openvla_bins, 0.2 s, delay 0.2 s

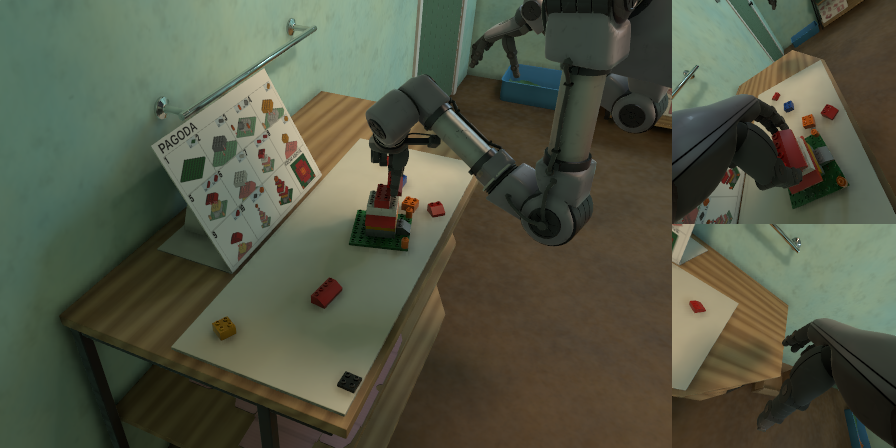R 403 -397 1542, 6 75 65, -77 -38 51, 96, tips 15 -12 123, 26 105 124, 5 106 125, -16 106 122, -40 102 103. L 123 -89 1265, 0 81 59, -12 58 -80, 57, tips 15 -11 124, 24 -84 125, 5 -84 125, -12 -42 56, -28 -39 51. Base. Camera 1583, 0 -81 -59

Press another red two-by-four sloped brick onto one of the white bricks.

128 128 128 128 128 128 255 128 128 128 128 128 128 128 128 128 128 128 128 128 128 128 129 128 129 128 128 128 113 128 128 128 128 128 128 128 128 128 128 128 128 128 128 128 128 128 128
